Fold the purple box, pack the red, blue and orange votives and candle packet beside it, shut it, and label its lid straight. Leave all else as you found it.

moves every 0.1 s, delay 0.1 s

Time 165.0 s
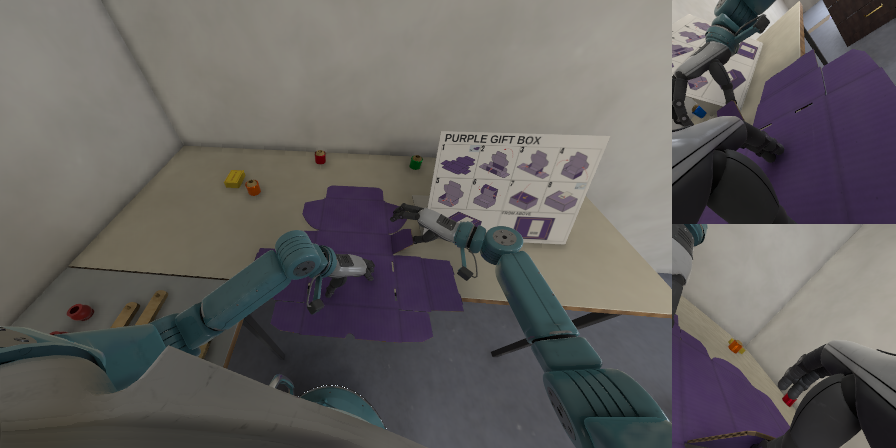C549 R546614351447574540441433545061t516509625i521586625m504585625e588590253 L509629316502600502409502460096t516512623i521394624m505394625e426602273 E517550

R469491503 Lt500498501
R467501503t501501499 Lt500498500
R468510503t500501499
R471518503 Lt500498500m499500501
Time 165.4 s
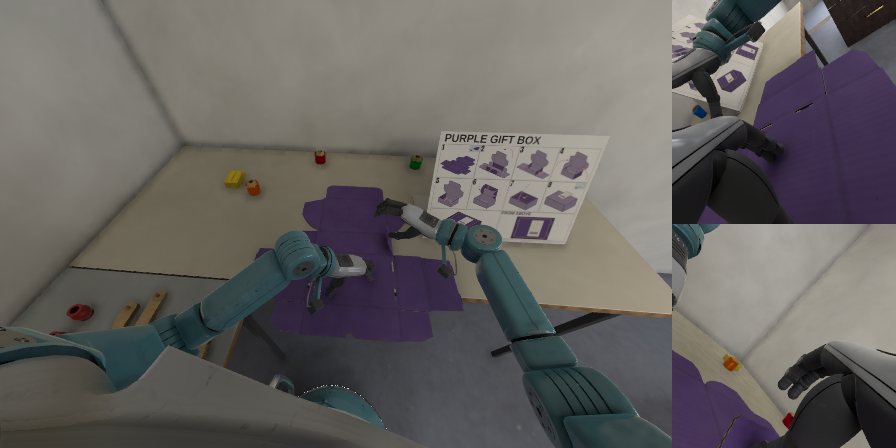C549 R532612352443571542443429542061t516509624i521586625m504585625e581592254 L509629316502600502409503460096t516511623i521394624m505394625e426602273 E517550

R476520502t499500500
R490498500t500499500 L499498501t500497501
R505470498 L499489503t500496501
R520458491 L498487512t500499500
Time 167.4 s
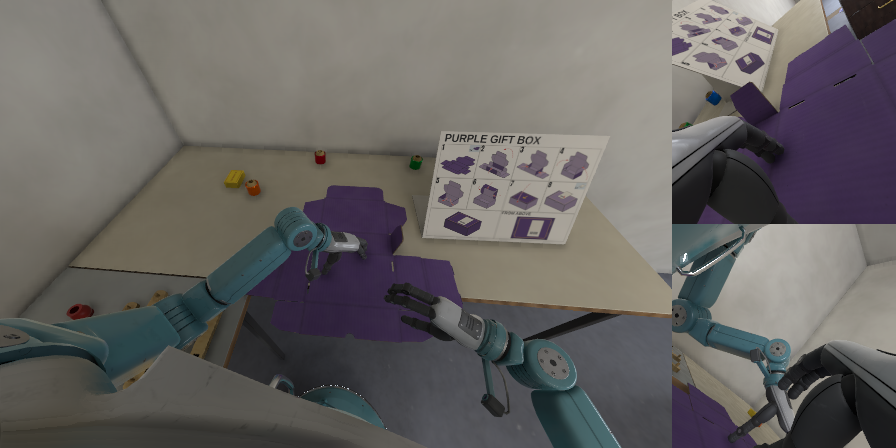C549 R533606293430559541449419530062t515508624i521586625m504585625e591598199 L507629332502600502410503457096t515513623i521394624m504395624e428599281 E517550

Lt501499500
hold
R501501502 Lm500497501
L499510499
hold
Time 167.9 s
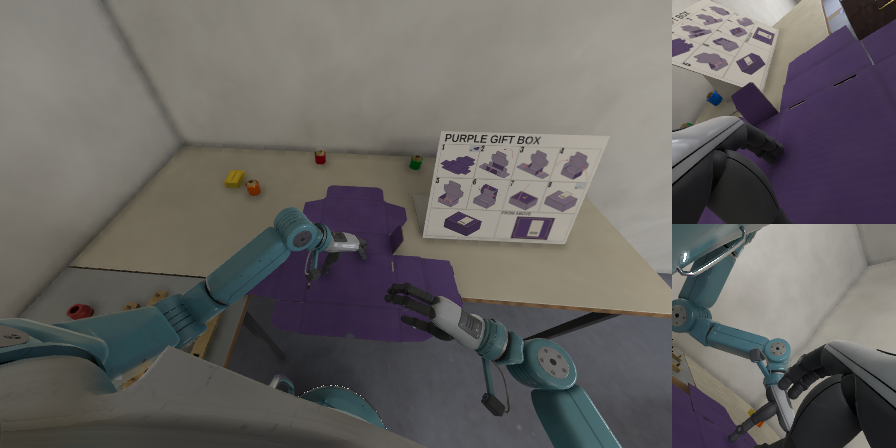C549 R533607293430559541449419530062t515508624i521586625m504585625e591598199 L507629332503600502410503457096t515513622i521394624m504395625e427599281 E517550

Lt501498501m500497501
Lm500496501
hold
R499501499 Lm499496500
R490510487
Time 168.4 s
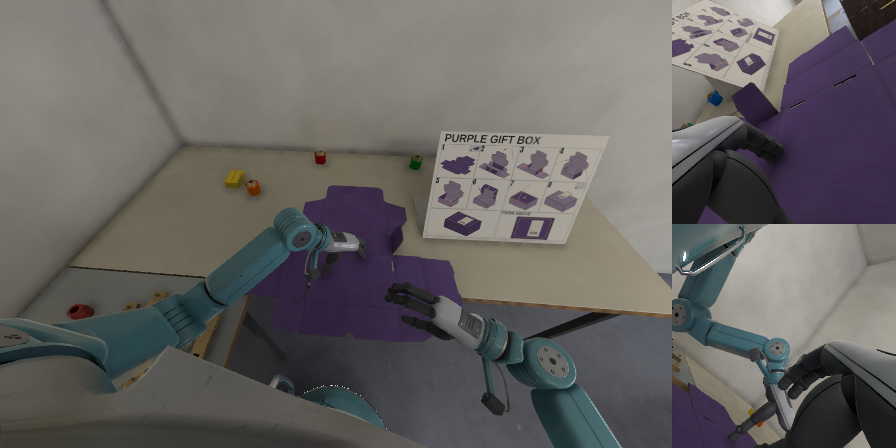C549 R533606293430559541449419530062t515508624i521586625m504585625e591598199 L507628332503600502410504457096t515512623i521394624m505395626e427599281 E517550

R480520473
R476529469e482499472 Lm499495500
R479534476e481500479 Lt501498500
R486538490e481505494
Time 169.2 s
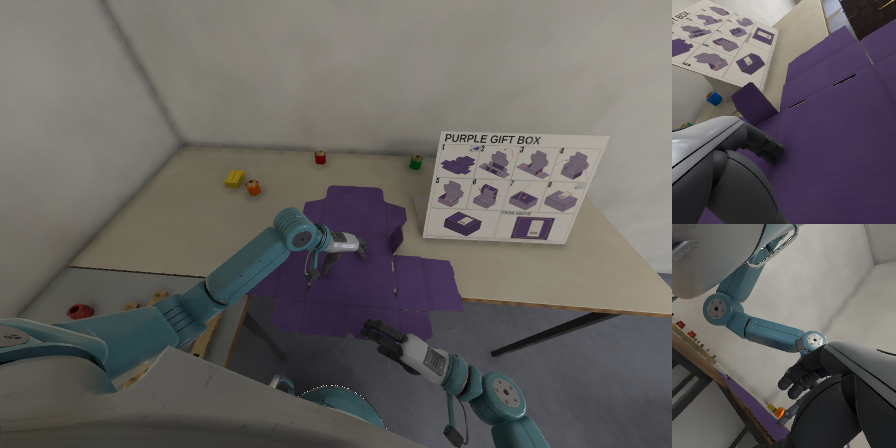C549 R522627285430558541450419529062t515508624i521586625m504585625e579602195 L507629332502600502410503457096t515512622i521394624m504394625e427599281 E517550

R502480514498500498500
R501473512498500497500 Lt501495501
R499470514498500497500 Lt501496500
R500471518499500497500t498505501 Lm501500500
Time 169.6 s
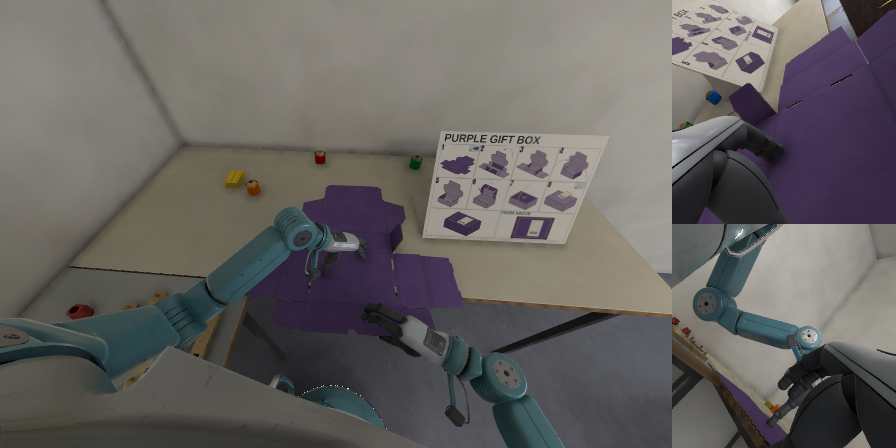C549 R523619290432562539447421532067t517504624i521586625m504585625e585601199 L506629332501600502410502457096t516510623i521394624m502390625e428599282 E517550

R500474523499500497500 Lm502501500
R500480528498500496500t497507501 Lt501497501m502502501
R501486531498500496500t497507501 Lm502503501
R501492533498500497500t496508500 Lm502504501
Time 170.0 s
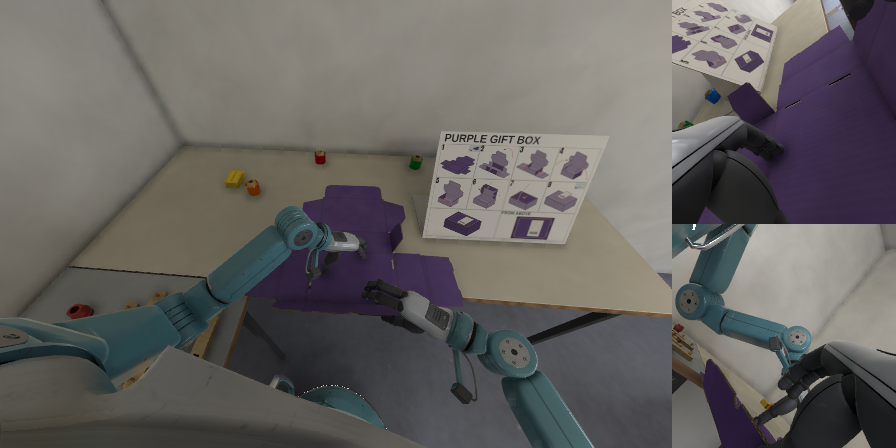C549 R523610299435566538443425534066t517505625i521586625m504585625e590600210 L506629332501600502410502456096t516511622i521394624m503390624e428599282 E517550

R501498533498500497500 Lt500496501m503504502
R501505533499500497500t495507500 Lm503505502
R501510531499500497500 Lm503506502
R501508521t494506500
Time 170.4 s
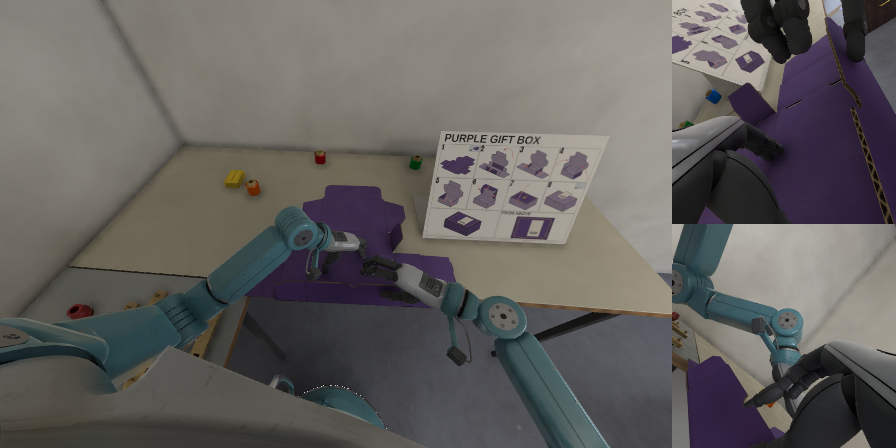C549 R523610310438570536440428536063t517508625i521586625m504585625e589601220 L507629332501600502410502456096t516511622i521394624m503390625e428599282 E517550

R501504510500500498500t494504499 Lm503507502
Rt494502499 Lm503508502
Rt494500499
Rt495498499 Lm503509502
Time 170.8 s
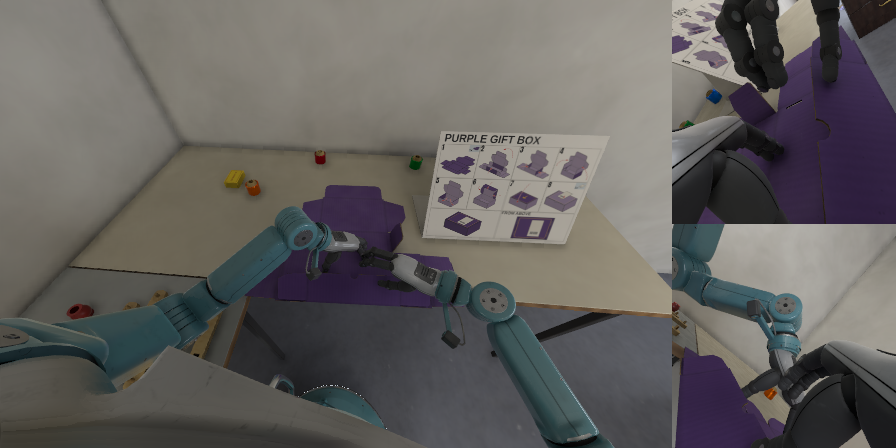C549 R523612315440572535438430537058t515513624i521586625m504585625e589601225 L507629332501600502410502456096t516511623i521394624m503390625e428599282 E517550

Rt495497499 Lm503510502
Rt495496500 Lt499495501
Rt495496500 Lm503511502
R502497501500496500500t495495500
R503488500500488500500t495494500 Lm502510502
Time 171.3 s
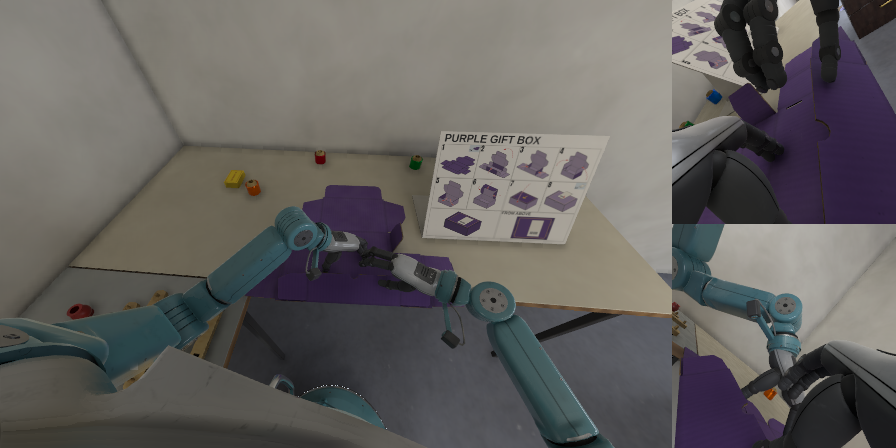C549 R523612315439572534438430535059t514511624i521586625m504585625e589600226 L507629332502600502410502456096t516511622i521394624m505393625e428599282 E517550

R507479493500486500500t496495500
R514472482500490500500t497496500
R522474472500495500500t499498500
R530483465t500499500 Lm500505502
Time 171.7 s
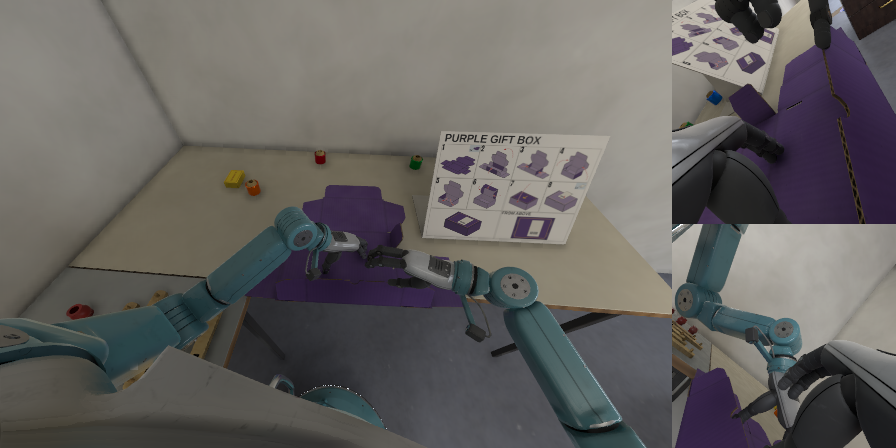C549 R529602308435572525433430526064t511506624i521586625m504585625e596596226 L507628332502600502410503457096t515511622i521394624m506396625e428599281 E517550

R534495464500499500500t503501500
R536506465t504502500 Lm500504502
R533519475 Lm499503502
R527533489
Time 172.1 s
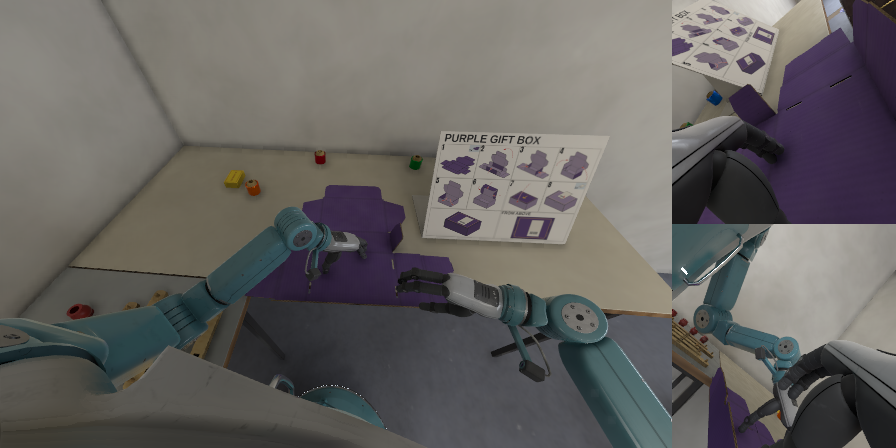C549 R543603294435572525433431526063t515508624i521586625m504585625e603592210 L507628332502600502410503457096t515510623i521394624m505396626e428599281 E517550

R517533505 Lt500496501m499502502
R508519519
R502504527 Lm499501502
R498496530 Lm499501501
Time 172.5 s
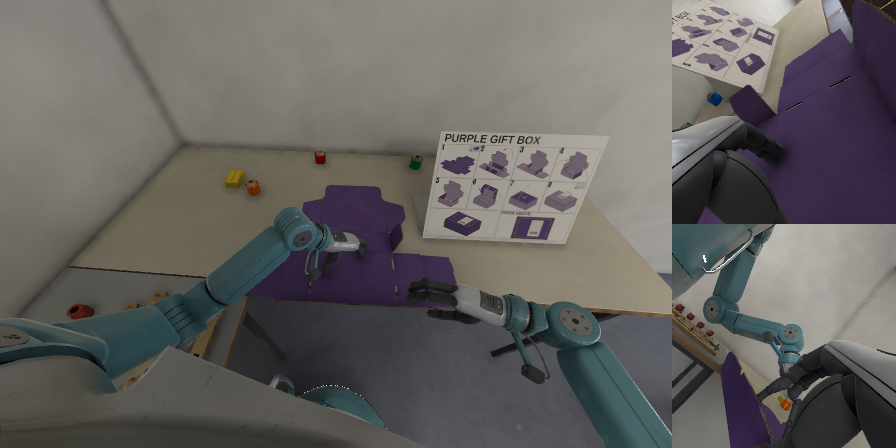C549 R547612298435572525433430525063t515508624i521586625m504585625e601594212 L507628332503600502410503457096t515510623i521394624m505396626e428599281 E517550

R494494529 Lm499500501
R489493527e497500526 Lt501497501
R483493523 Lm499499501
R478495519t499503500
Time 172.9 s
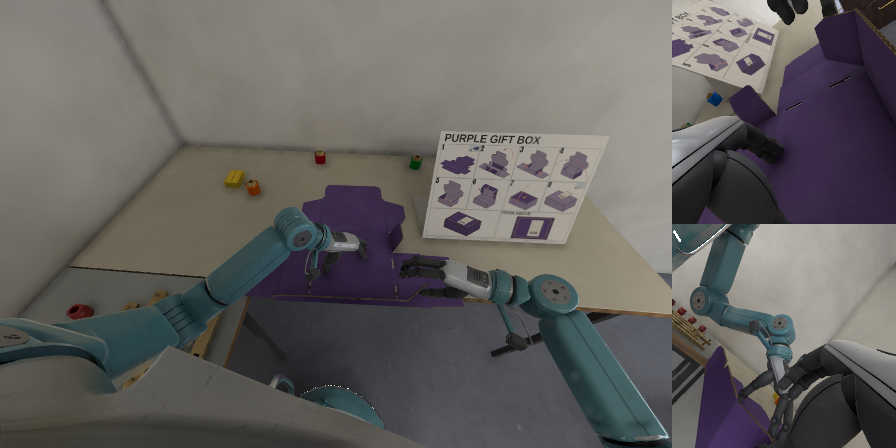C549 R543609310435572524433431526064t516506624i521586625m504585625e599595226 L507628332503600502410503457096t515510623i521394624m505396626e427599281 E517550

R473496512 Lm499498500
R471497505
R472499497t499504500 Lt502497501m499497500
R473502490
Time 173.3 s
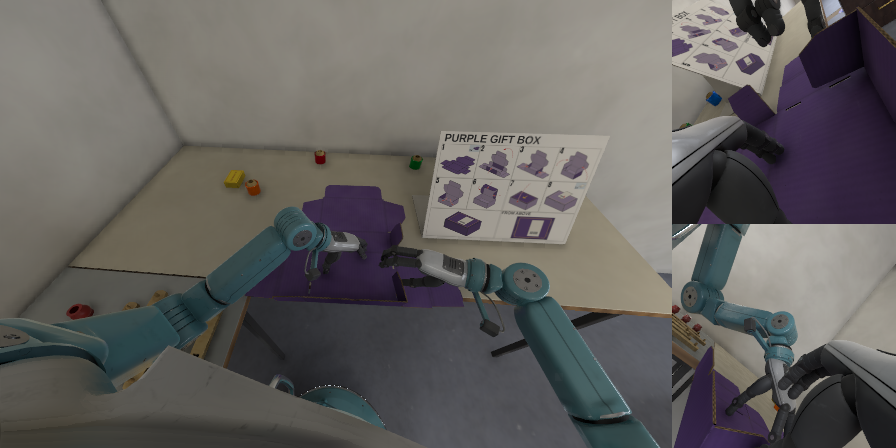C549 R533607313435572524433431525064t515507624i521586625m504585625e596596230 L507628332502600502410503457096t515510623i521394624m505396625e428599281 E517550

R475504484 Lm498496500
R478507481 Lt502498500
R487498488
R499480503t501501500 Lm498496500
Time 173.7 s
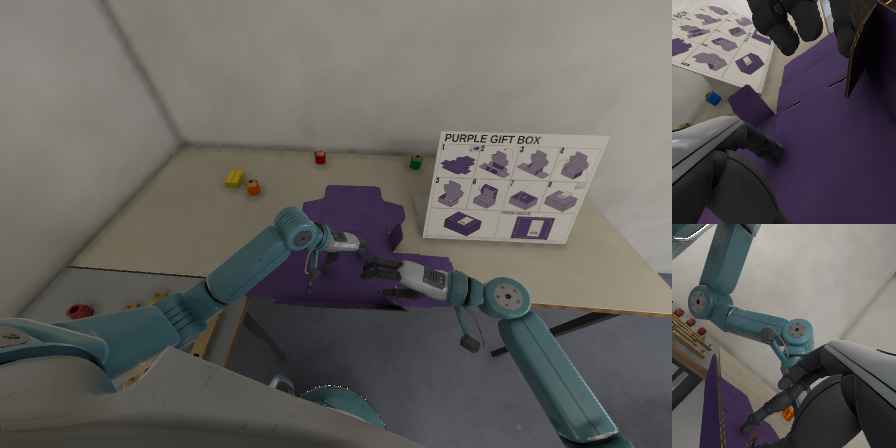C549 R523609306435572524433431526061t514509624i521586625m504585625e593598225 L507628332502600502410503457096t515509623i521394624m504395625e428599282 E517550

R513469512500501500500 Lt502498501m498495501
R525472510499504499500t501500500 Lt503498501
R535483502499508498500t501499500
R545493493499511498500t501498500 Lm498494500
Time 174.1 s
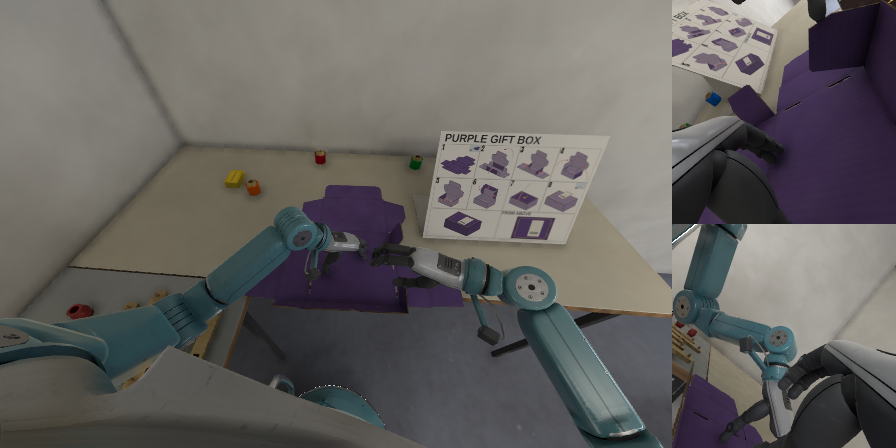C549 R530598309437573527433432529061t515510624i521586625m504585625e597596227 L507628332502600502410503457096t515509623i521394624m504395626e428599282 E517550

R550501488498513498500
R551506487498513497500t500499500
R544516488498513497500
R534531489498512498500e503493465 L499510499t503498500m499497500
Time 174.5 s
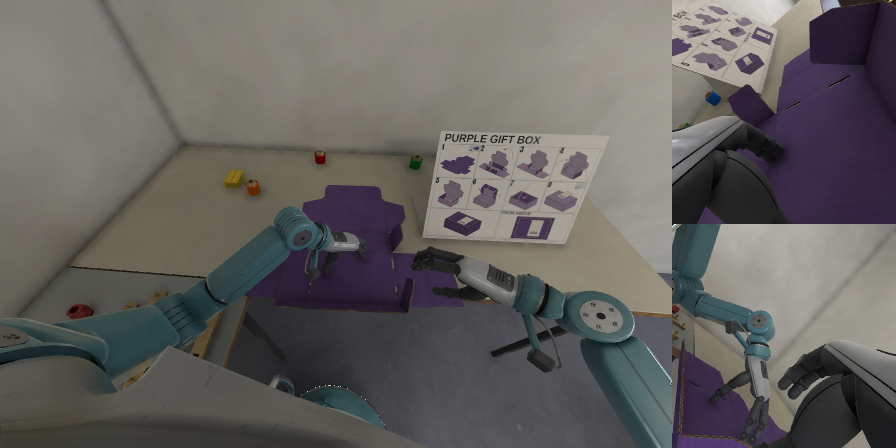C549 R552600304447576537438435544062t515508624i521586625m504585625e607590209 L507628332502600502410502457096t515509623i521394624m504392625e428599282 E517550

R526543491498511498500
R522549492498511498500 Lt503499500
R517552495499511499500 Lm499498500
R510554499501509500500 Lm499499500
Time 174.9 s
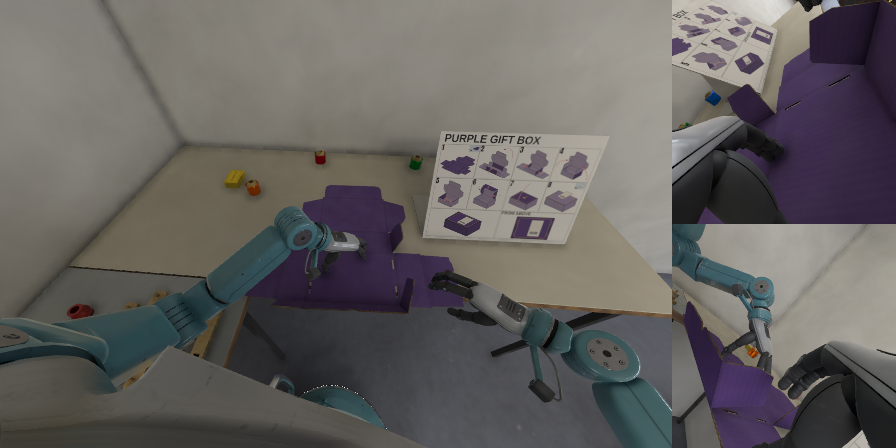C549 R562619301455578543444437555062t515509624i521586625m504585625e601592199 L507629332502600502410502457096t516509623i521394624m504392625e428599282 E517550

R504545508502506501500
R501528520501503501500 Lm499499500
R501509527 Lm499500500
R501495526500501500500
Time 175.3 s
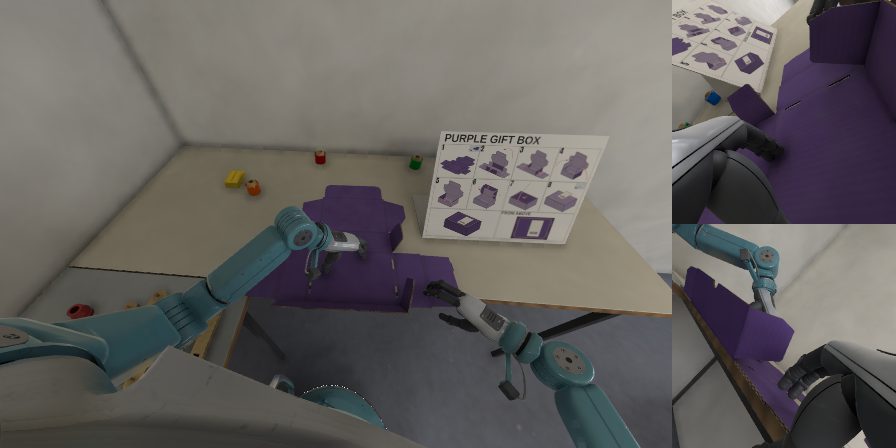C549 R563632306456576547449435556062t515508624i521586625m504585625e594597201 L507629332502600502410502457096t516510623i521394624m504392625e428599282 E517550

R501480519501499501500
R502466509502497502500
R502457503503495502500 Lt502498500m500501501
R500454500503492502500
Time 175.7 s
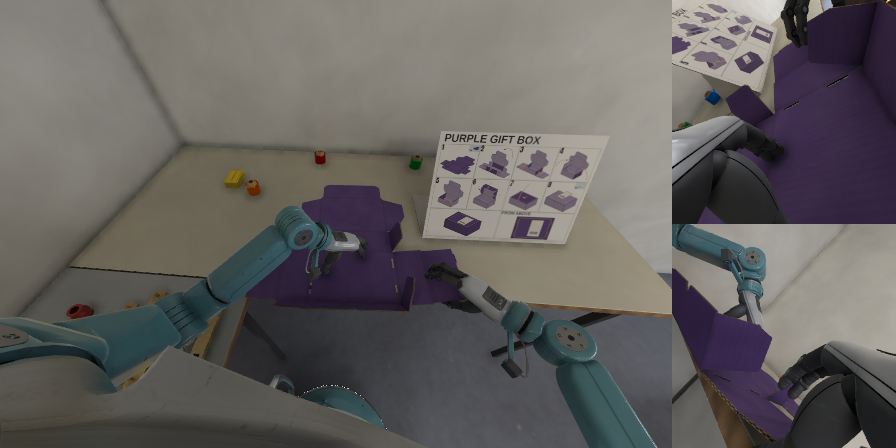C549 R564619312453574548448433553063t516507624i521586625m504585625e598596208 L507629332501600501410502457096t516509623i521394624m503392624e428599282 E517550

R495455501502490503500e520488511 Lm501502501
R489456502502489503500t499501500 Lm502503502
R481461502502488502500
R472468502501488502500t499502500 Lm502504502
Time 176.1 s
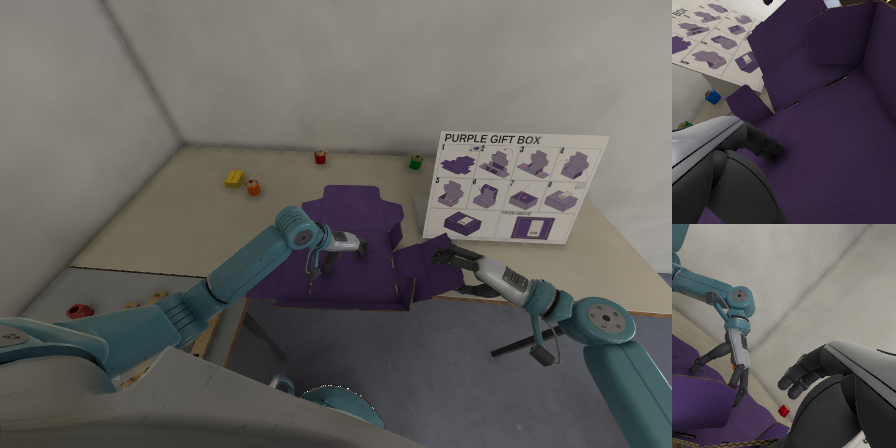C549 R559601312444571542443430542064t515507624i521586625m504585625e604592214 L506629332501600502410502457096t516509622i521394624m503391625e428599282 E517550

R465475502501488502500 Lt501498500
R460480503501489502500
R458485503500489501500 Lm502505502
R456490502500489501500t501503500 Lt500498501
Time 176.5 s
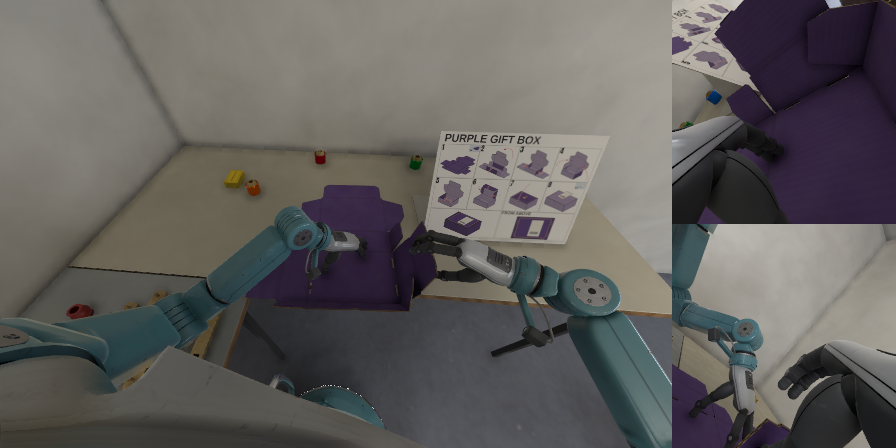C549 R543592312436570533438428532063t514507624i521586625m504585625e603592224 L506629332502600502410502457096t517509622i521394624m504391625e428599282 E517550

R465495501500491500500 Lm502506502
R482499501
Lm502506501
Rt501502501 Lt499498500
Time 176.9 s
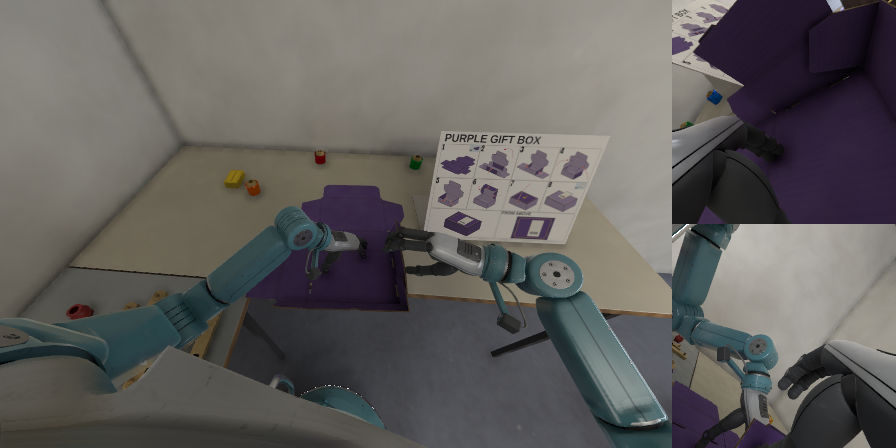C549 R533591312434570527436428527062t514508624i521586625m504585625e600593230 L507628332502600502410502456096t516510622i521394624m504392625e428599281 E517550

Lm502506501
hold
Rt501501500 Lm502507502
hold
R500496501499501499500t501495500i500505500m500505500
R500481504497502493500t501488500i500510500m500511500 Lm502508502
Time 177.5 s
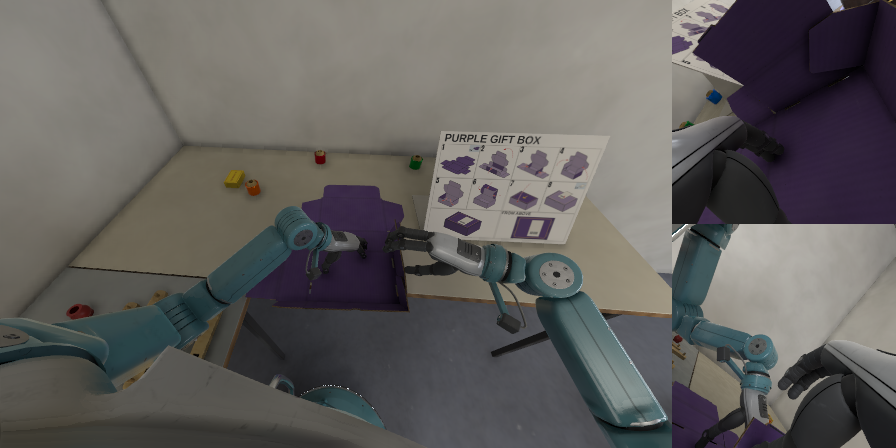C549 R533591312434570527436428527062t515509625i521586625m504586625e600593230 L507628332502600502410502456096t516510622i521394624m504392625e428599281 E517550

R500469507494502487500t502481499i500515500m500515500 L497508498t499498500
R498468508493502485500t502478496i500515499m500516500 L493503499499500501500m503509502
R494476508493503486500t501482494m500511500 L485495501499500500500t498498500
R489488508494503487500t500491496i500505499 L473479506500500498500
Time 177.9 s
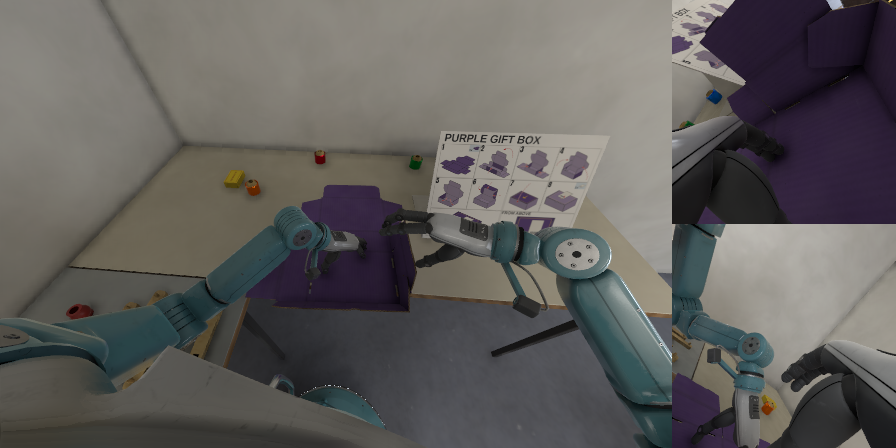C549 R533580314448582523425443534096t517487623i521603625m504603625e607583242 L505628332502600502410502456096t516508622i521394624m506395626e425599281 E517550

R485499508494503488500t499501501 L465464511502499496500t499503501m499501500
R484504509494503489500t499506503 L462459512502499495500t500504501m498495499
R483505509494503489500 L462459512502499495500m498494499
R483504509495503489500 L462459512502499496500t501501500e473485502
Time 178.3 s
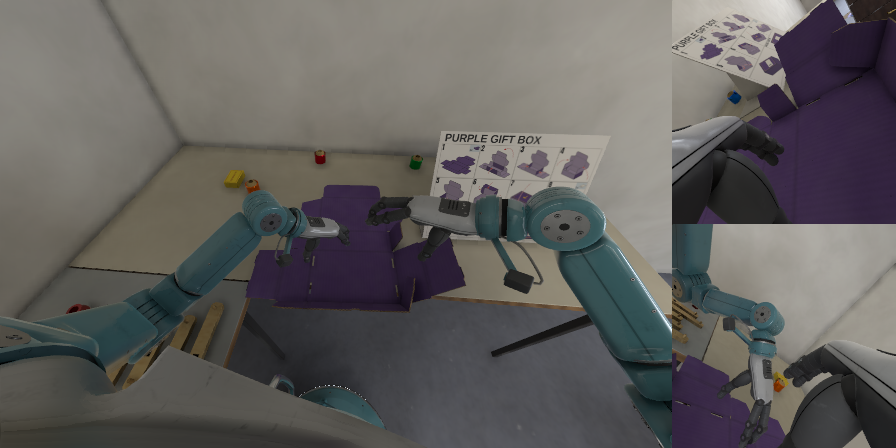C549 R528579318464592518418460542096t516485622i521605624m504606625e604578254 L491614336508600504411509455096t514512623i521394624m505397626e412593282 E517550

R486504507495503490500 L467464510502499496500m499497499
R492502504497502494500t499500500 L481479505
hold
L500500501
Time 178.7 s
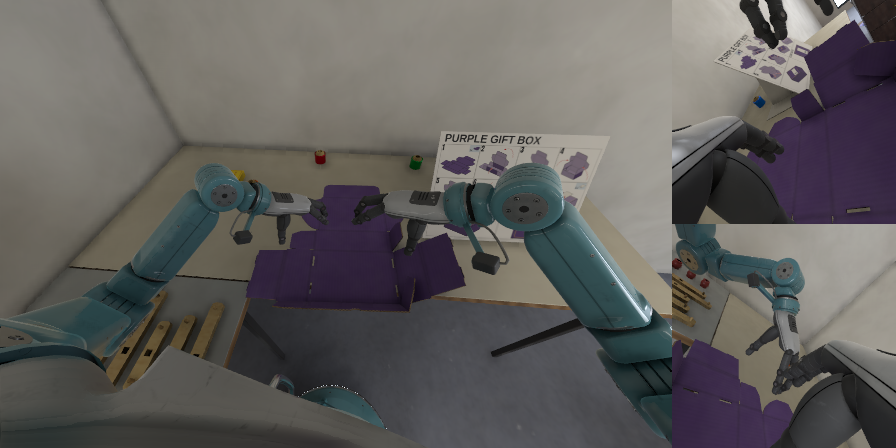C550 R523581320476596513416473547096t515487623i521605624m504606625e601575260 L480602339512599506412514455096t515512623i521394624m504394625e406589283 E517550

hold
hold
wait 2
R499501499
hold
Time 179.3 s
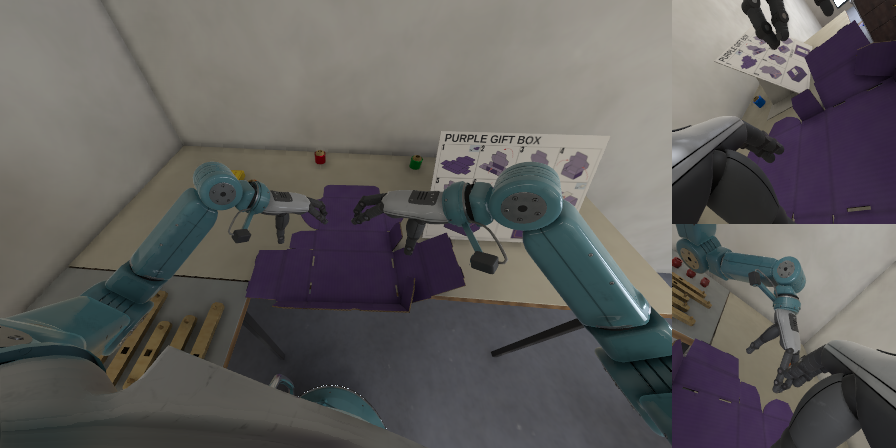C549 R523581320476596513416472546096t515487623i521605624m504606625e600576260 L480602340512599506412514454096t515512623i521394624m504393625e406589283 E517550

hold
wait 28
Lt517502499i502488494m500486497
Li502490496m500480494
Lt516501499i503491496m501480493
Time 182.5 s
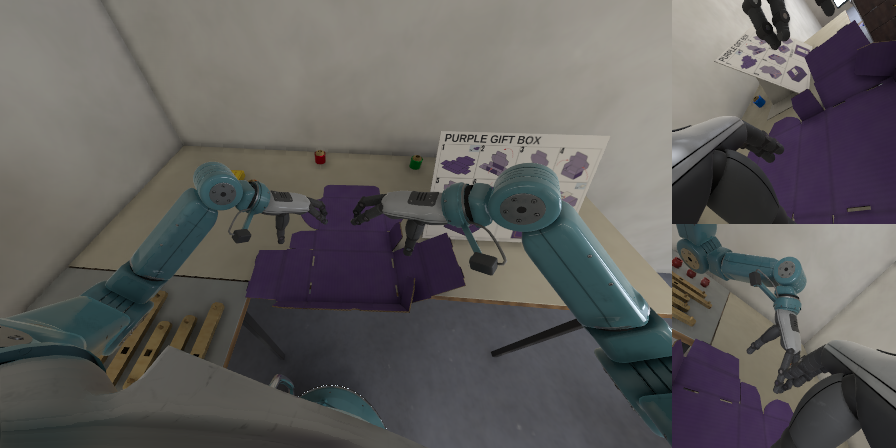C549 R523581320476596513416472546096t515487623i521605624m504606625e600576260 L480602340512599506412514454096t523513623i522389622m504386624e406589283 E517550

Lt514500498i502489493m501481490
Lt513500498i502492495m500483490
Lt513500498i501490494m500487492
Lt513500497i501488491m500491495
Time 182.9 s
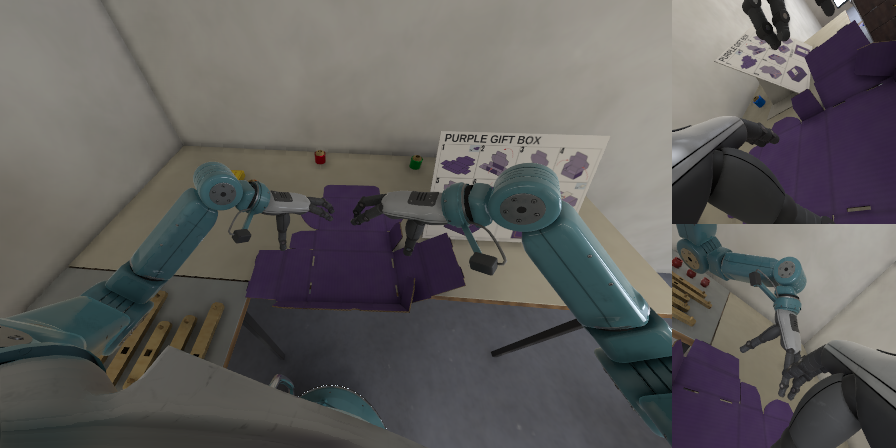C549 R523581320476596513416472546096t515487623i521605624m504606625e600576260 L480602340512599506412514454096t542514621i525377615m504362613e406589283 E517550

Lt516499495i501490491m500493496
Lt516499494m500494496
Lt515499494i501493494m500494496
Lt511499495i501493494m500494495
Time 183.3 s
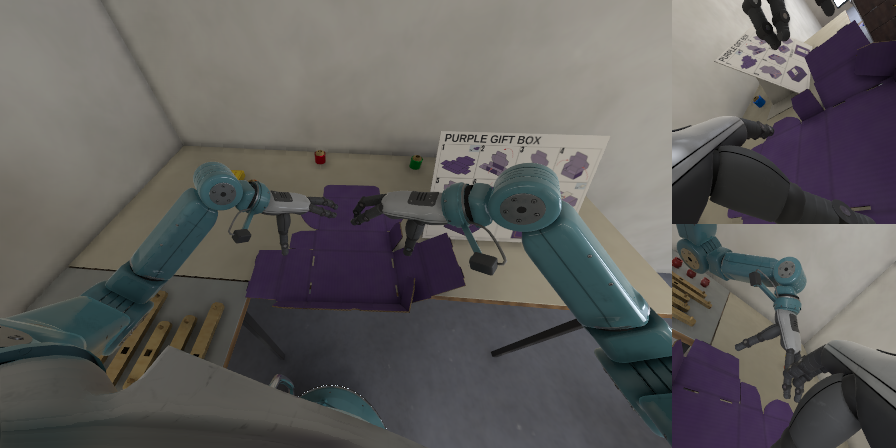C549 R523581320476596513416472546096t515487623i521605624m504606625e600576260 L480602340512599506412514454096t558514616i525369610m504354608e406589283 E517550

Lt509499496i501493494m500495496
Lt510498495i501494493m500497497
Re495505500 Lt510498495i501494494
Re484516499 Lt511497493i501494493
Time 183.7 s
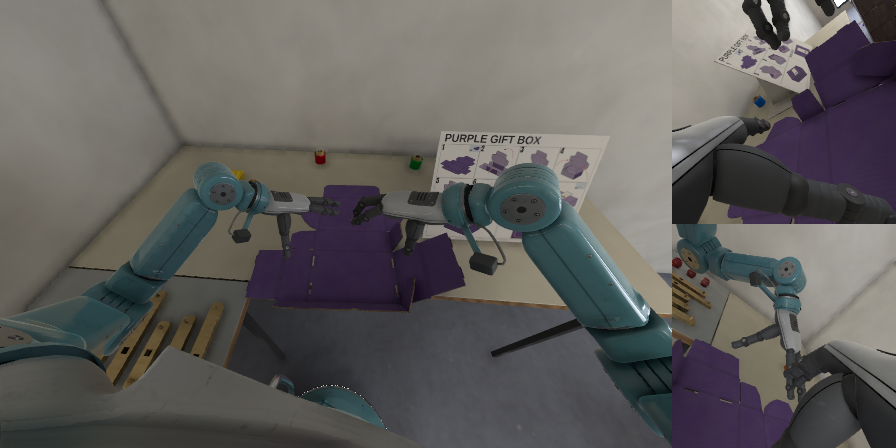C549 R523581320476596513416472546096t515487623i521605624m504606625e600576260 L480602340512599506412514454096t573512609i526362604m504347602e406589283 E517550

Re473524498 Lt511497493i501494493
Re466526498 Lt512497492i500495494
Re463523498 Lt509498494
R500500500e462520499 Lt510497492
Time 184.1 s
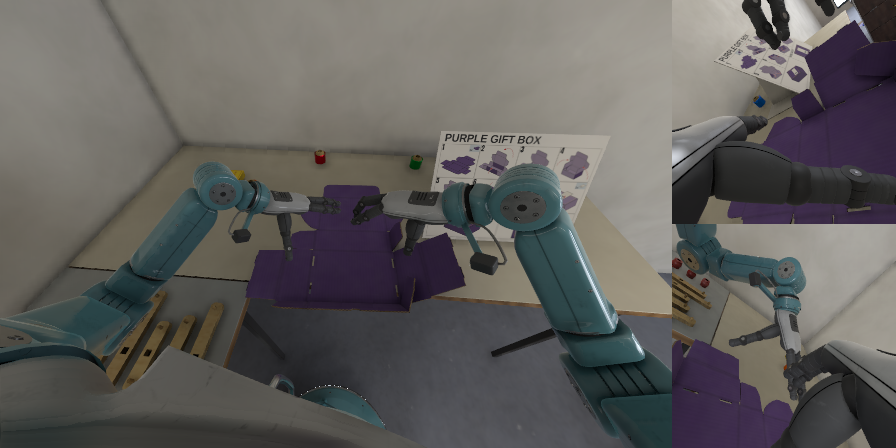C549 R523581320475596513416472546096t515487623i521605624m504606625e587586259 L480602340512599506412514454096t587508600i527356597m504347602e406589283 E517550

Re466515499 Lt511496489
Lt512495489
Lt510495489
Lt508496492
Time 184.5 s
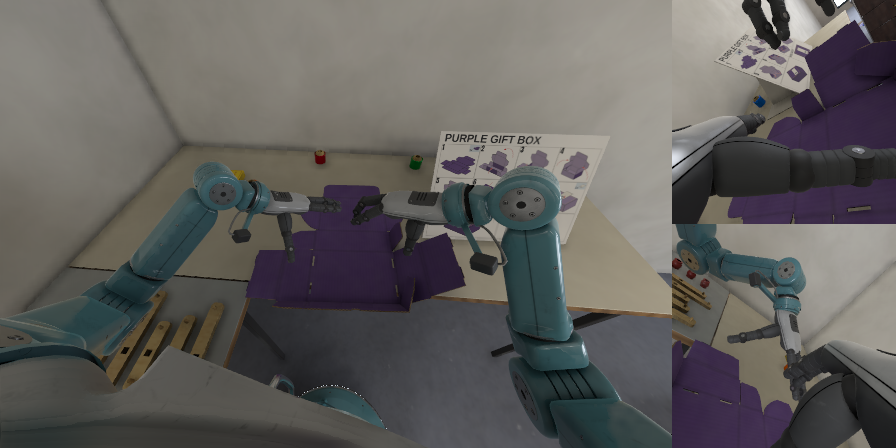C549 R523581320475596513416472546096t515487623i521605624m504606625e578590258 L480602340512599506412514454096t600504588i527355595m504347602e407589283 E517550

Lt508495490
Lt507496490
R499503499 L496501501500500499500t508495487
R496516498498500497500e507501496 L479506509498499497500t508494486
